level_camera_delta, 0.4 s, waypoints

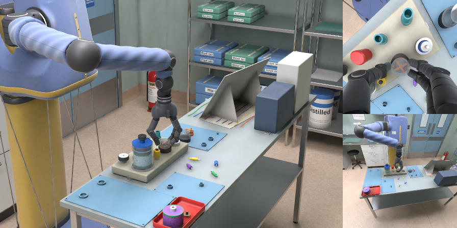R -32 996 2123, 0 100 0, 94 0 33, 39, tips 0 -31 176, 15 30 178, -15 30 178. Base. Camera 1052, 0 38 92, 100 0 0

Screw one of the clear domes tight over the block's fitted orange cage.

R500501501500578500485t500520493i500484495m500484496 B500499500
